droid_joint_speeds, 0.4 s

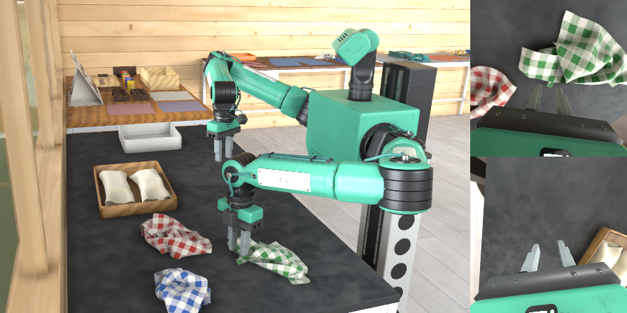R joints 116 39 -100 120 -70 86 -41, 456 -126 139, -1 0 -100, 86 51 -1, 38. L joints 107 55 -109 111 97 -82 82, 542 281 42, 1 0 -100, -47 88 0, 28. Torso joints 494. Base. Camera 896 1266 649, -31 -89 -33, -95 32 2

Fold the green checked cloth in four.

[0.00, 0.00, 0.00, 0.00, 0.00, 0.00, 0.00, 0.65, -0.02, 0.02, -0.01, 0.00, -0.02, 0.01, -0.01, 0.75, 0.000, 0.000, 0.000, 0.000]
